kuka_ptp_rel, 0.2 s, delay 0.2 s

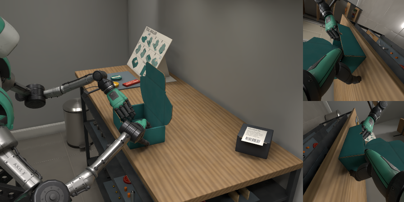R joints 45 38 -33 98 74 -49 -70, 619 -105 801, 59 14 -79, 6 97 22, 7, tips 12 34 123, 21 55 123, 4 57 124, -13 59 123, -27 63 110. L joints 48 30 -27 94 65 -72 -72, 612 123 799, 48 -1 -88, 2 100 -1, 60, tips 15 -8 125, 20 -82 125, 4 -84 125, -12 -84 122, -27 -87 110. Torso joints 162. Base. Camera 216 -1054 1452, 37 83 -42, 91 -40 1

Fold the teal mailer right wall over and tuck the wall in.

R: PTP_REL {A1 0.00, A2 0.00, A3 0.02, A4 -0.03, A5 0.05, A6 -0.02, A7 -0.03}
R: GRIP(0.0)
R: SET_thumb({thumb_x -1.4, thumb_y 0.8, thumb_z -0.5})
L: PTP_REL {A1 0.03, A2 -0.05, A3 -0.04, A4 -0.11, A5 -0.03, A6 0.02, A7 -0.03}
L: GRIP(48.7)
L: SET_thumb({thumb_x 0.0, thumb_y -2.3, thumb_z 0.0})
L: SET_middle({middle_x 0.0, middle_y 3.1, middle_z 0.0})
L: SET_ring({ring_x 0.0, ring_y 3.2, ring_z 0.0})
